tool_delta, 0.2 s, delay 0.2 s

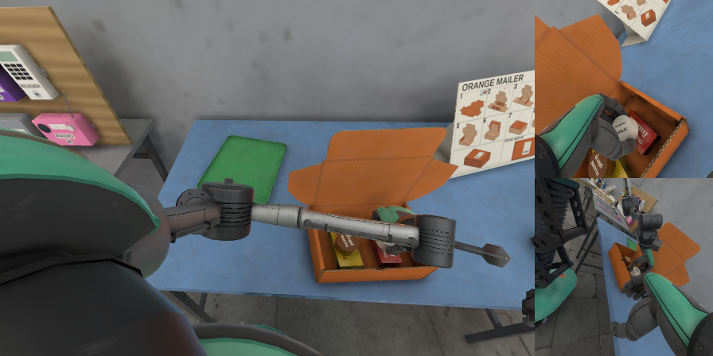R 456 449 55, -17 98 10, -81 -20 55, 57, tips 15 11 124, 21 83 125, 4 83 125, -13 84 122, -27 86 109. L 283 510 251, -1 100 1, -32 1 -95, 42, tips 15 -20 124, 21 -76 125, 4 -77 125, -12 -71 122, -27 -74 110. Base. Head 33 46. Camera 581, -2 74 67, 100 3 0

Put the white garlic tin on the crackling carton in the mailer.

R500500500500500500501t500500500i500499500m500500500r500501500l500500501 L500500508500500500485t500489498i500506499m500505499l500500500 E500500
